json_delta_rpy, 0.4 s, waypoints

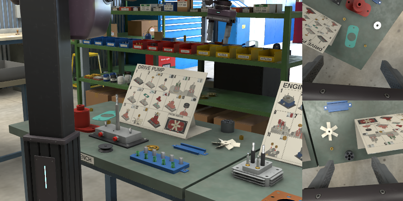R 378 -491 413, -4 13 -99, 45 88 10, 71. L 505 89 550, 0 0 -100, 0 100 0, 110. Base. Camera -1357 -777 574, 92 30 -23, 31 -95 -1

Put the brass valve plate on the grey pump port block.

{"right": {"position": {"x": -69.7, "y": 9.3, "z": -121.8}, "rotation": {"roll": 7.1, "pitch": 8.5, "yaw": -5.0}}, "left": {"position": {"x": -0.1, "y": 0.5, "z": 0.0}}, "base": {"forward": 0.0, "left": 0.1, "turn_left": 0.0}}
